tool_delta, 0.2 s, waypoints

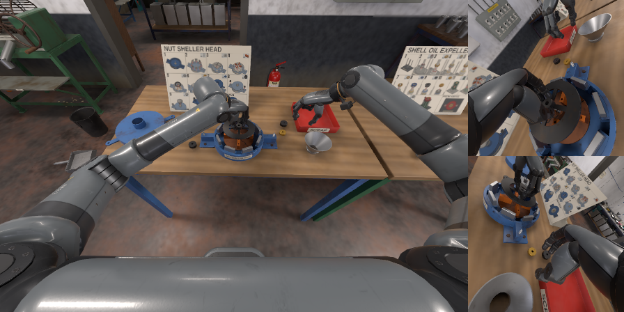R 286 431 496, 0 100 0, -79 0 62, 44, tips 17 16 123, 26 77 125, 6 77 124, -13 40 66. L 21 448 480, 5 100 5, -72 7 -69, 22, tips 17 -27 123, 25 -64 125, 6 -69 126, -13 -41 59. Base. Head 0 54. Camera 551, 0 81 58, 100 0 0

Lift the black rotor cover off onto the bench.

R500500500500500500501t500500500i500499500m500500500r500500500 L501500497500500500485t503473491i499516494m500518492r500499499 B500500500 E500500
